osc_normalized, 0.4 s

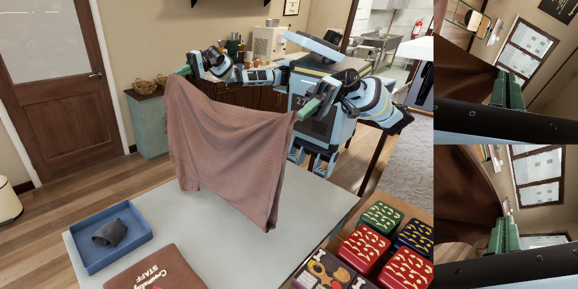R 753 -278 1390, 98 1 -21, 21 1 98, 2. L 750 302 1399, 98 0 -21, 20 25 95, 3. Base. Camera 1288 586 1649, -56 -65 -51, -76 65 0

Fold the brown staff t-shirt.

[-0.038, 0.028, -0.058, 0.009, 0.015, 0.001, 0.98, -0.039, 0.035, -0.066, -0.006, 0.016, -0.001, 0.91, 0.000, 0.000, 0.000]
